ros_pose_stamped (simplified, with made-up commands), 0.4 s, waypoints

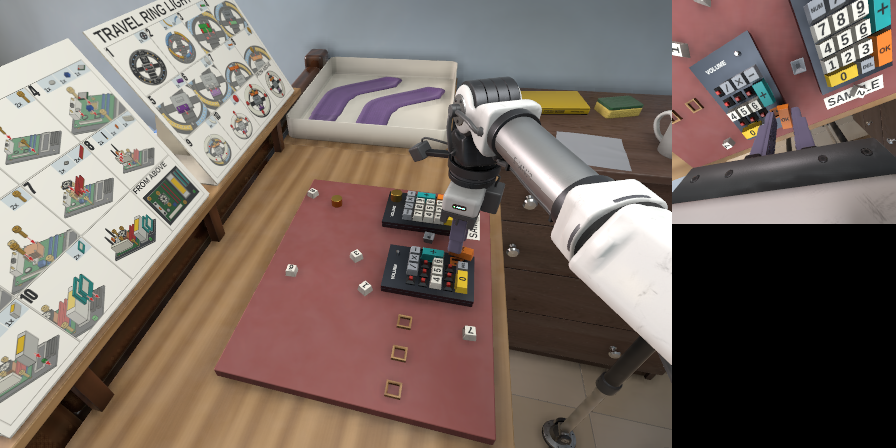R 569 -10 942, 0 1 -100, -20 -98 -1, 22. Camera 606 467 1387, 25 -70 -67, -96 -29 -6
pose: {position: {x: 0.5689, y: -0.0103, z: 0.9423}, orientation: {x: -0.995, y: 0.099, z: 0.002, w: 0.005}}
gripper: {position: 0.0220}

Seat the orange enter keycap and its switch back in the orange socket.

pose: {position: {x: 0.5692, y: -0.0103, z: 0.9303}, orientation: {x: -0.995, y: 0.099, z: 0.002, w: 0.005}}
